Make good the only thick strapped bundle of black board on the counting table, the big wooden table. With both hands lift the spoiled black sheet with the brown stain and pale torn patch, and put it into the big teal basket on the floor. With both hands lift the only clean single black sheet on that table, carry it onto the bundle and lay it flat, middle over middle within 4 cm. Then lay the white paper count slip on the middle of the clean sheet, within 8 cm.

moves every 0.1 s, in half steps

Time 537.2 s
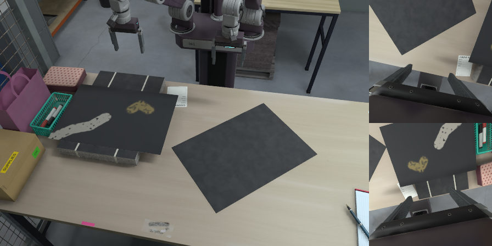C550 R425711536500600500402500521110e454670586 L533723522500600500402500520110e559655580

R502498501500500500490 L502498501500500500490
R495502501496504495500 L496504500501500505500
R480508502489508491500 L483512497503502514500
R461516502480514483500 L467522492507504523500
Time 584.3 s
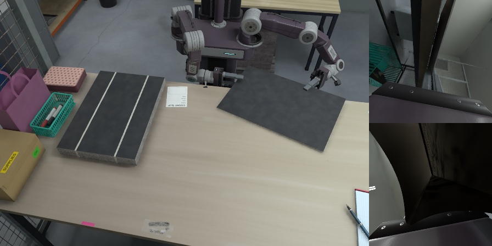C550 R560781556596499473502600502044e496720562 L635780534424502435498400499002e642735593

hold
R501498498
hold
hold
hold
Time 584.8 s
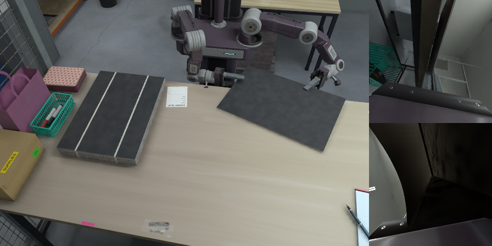C550 R561781555596499473502600503044e497719563 L635780534424502435498400499002e642735593

R499500502498500499460
R499500502498500499460
R499498502500500500461
hold
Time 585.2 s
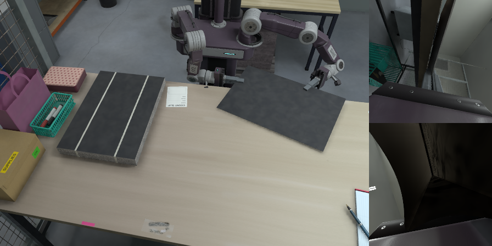C550 R561781555596499473502600502001e498720563 L635780534424502435498400499002e642735593

hold
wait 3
R487486502500504500500 L483482494498504503500
R473472502500506500500 L468468487498506503500
R455456501500510500500 L447454479499510502500
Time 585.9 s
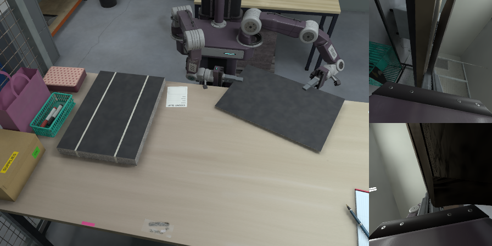C550 R558778555595499470502600502002e495717563 L632777533423502436498400499002e641731591

R443446501500510500500 L434444474499512502500
R434446500500512500500 L423444472500512504500
R430450499500510500500 L420448474498512503500
R427454497500510500500 L416452477498512503500
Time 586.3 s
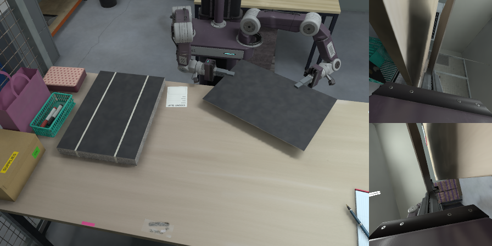C550 R546768555593500463501600502002e482707564 L617767526419502442498400498002e637715583

R423460500500508500500 L412456479498512503500
R420466500500508500500 L410462482499512502500
R419470502500508500500 L407466483499512502500
R418474504499510502500 L406470485498514503500
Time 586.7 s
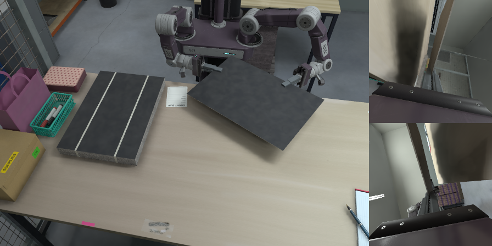C550 R531761554591499458502600503002e463699569 L601760522416503446498400498002e629703576

R418478504499510502500 L406474485498514503500
R417482505500510500500 L407478488499512502500
R416486507500510500500 L404482488499512502500
R417488510499510502500 L403486490498514503500
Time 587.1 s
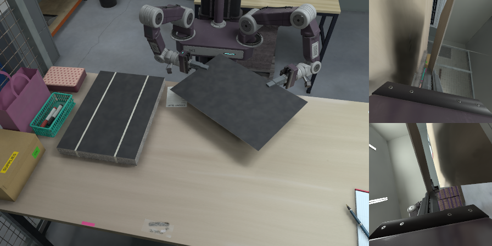C550 R512756555587499451502600502002e446695580 L578756517412502453498400499002e619696569

R418492511499510502500 L403488490498514503500
R420496512499512502500 L405490491499514502500
R421498515500514500500 L404494493499516502500
R423500519499514502500 L404496493499518502500
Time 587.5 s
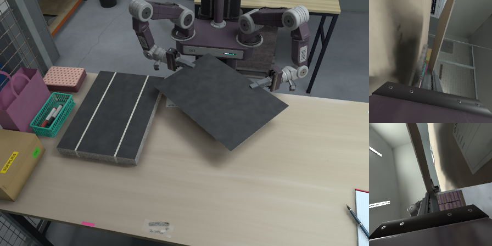C550 R494755557583499445502600502002e434693592 L558755514408502460498400499002e608694561

R426500521499516502500 L404498493499518502500
R430504523500518500500 L404500493499520502500
R432506524500518500500 L405502494499520502500
R434506528499520502500 L404502495499522502500
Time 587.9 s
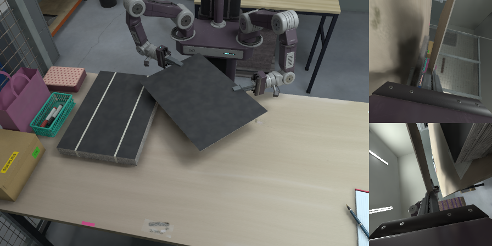C550 R479756562576498435503600501002e425694605 L538755512404502471498400499002e595694554

R439506531499520502500 L405504498499522502500
R443508536502522501500 L406506501499524502500
R447508538502522501500 L405508503502524501500
R448508539502524501500 L405508505502524501500
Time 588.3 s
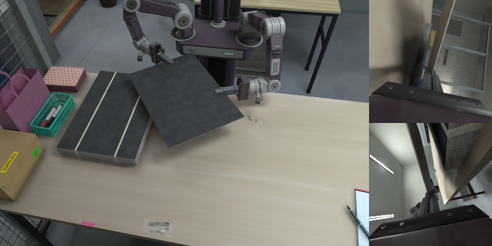C550 R468758568567498426503600501002e419695620 L520756511401503484497400500002e581698549

R452510541502524501500 L406508508499524502500
R455510543502524501500 L407508511499524502500
R459508548502526501500 L406508515500524500500
R463506550502526501500 L409508519502524501500
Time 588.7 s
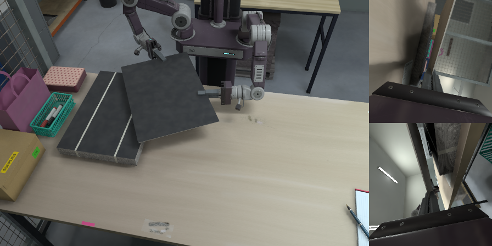C550 R458760576554499416504600501002e417697637 L499759512400503502497400499002e568705546

R464506551502526501500 L409508522502524501500
R466506552502526501500 L410508525502524501500
R468506553503526499500 L410508529502522501500
R469504554503526499500 L412508533502522501500
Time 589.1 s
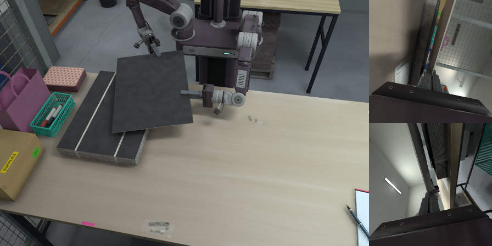C550 R450761589536500407505600502002e420698654 L477761517403504523496400498002e555714545

R473502552504524500500 L415506535502520501500
R478502547503522502500 L425506531502518501500
R482502541502520501500 L436504529502514501500
R485500533502516501500 L449504525501510503500
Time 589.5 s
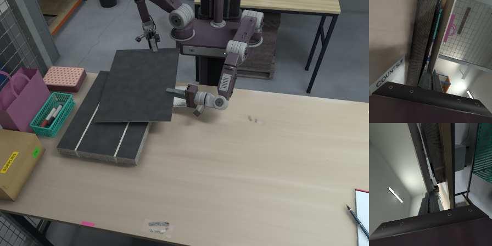C550 R444762599522501402506600502002e427698667 L460763524408504539495400498002e545726547

R489498526502514501500 L460502520501506503500
R491498518502510501500 L471502513499504502500
R495500511502508501500 L479500508500502500500
L489500503
